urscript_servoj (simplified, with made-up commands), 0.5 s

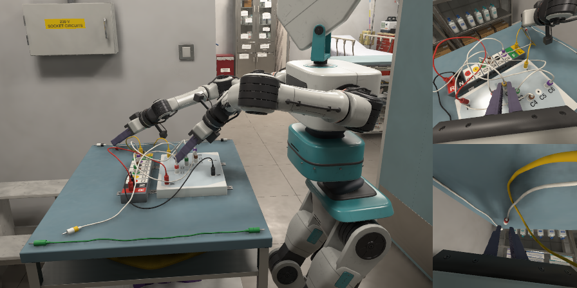R joints 80 35 -90 68 -151 63 80, 757 -352 41, 73 -39 -57, 47 88 0, 23. L joints 106 20 -108 113 -125 59 -99, 513 -39 75, 59 -31 -74, -46 -89 1, 13. Torso joints 332. Base. Camera 530 1158 523, -11 -94 -32, -99 12 -2
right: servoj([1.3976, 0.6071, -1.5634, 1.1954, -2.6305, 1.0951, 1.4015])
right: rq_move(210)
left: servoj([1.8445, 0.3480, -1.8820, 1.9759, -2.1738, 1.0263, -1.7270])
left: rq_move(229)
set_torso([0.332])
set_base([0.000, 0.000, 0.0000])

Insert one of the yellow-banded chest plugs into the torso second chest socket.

right: servoj([1.3902, 0.6045, -1.5662, 1.1892, -2.6388, 1.0840, 1.4043])
left: rq_move(255)
set_base([0.000, 0.000, -0.0002])
